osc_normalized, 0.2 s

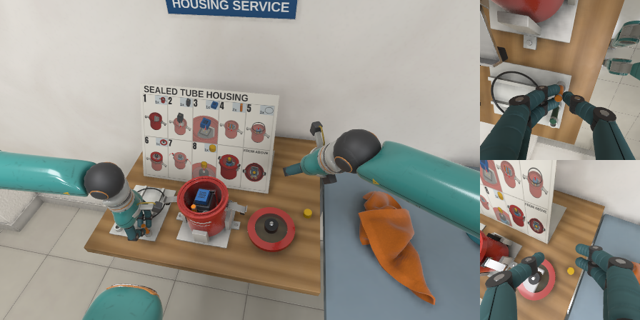R 527 -286 192, 53 23 -81, 40 -92 0, 47, tips 0 -33 146, 12 32 146, -12 31 146. L 399 120 56, 11 1 -99, -99 -5 -11, 3, tips 0 12 146, 12 -8 147, -12 -8 147. Base. Camera 77 -198 702, 67 10 -74, 12 -99 -3

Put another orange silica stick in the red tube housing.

[0.000, 0.000, 0.000, 0.000, 0.000, 0.000, 0.25, 0.000, 0.000, 0.000, 0.000, 0.000, 0.000, 0.000, 0.000, 0.000, 0.001, -0.004, 0.083, 0.000, 0.000, 0.000, 1.00, 0.000, -0.023, -0.005, 0.000, 0.018, -0.001, 0.000, -0.016, -0.005, 0.000, 0.000, 0.000]
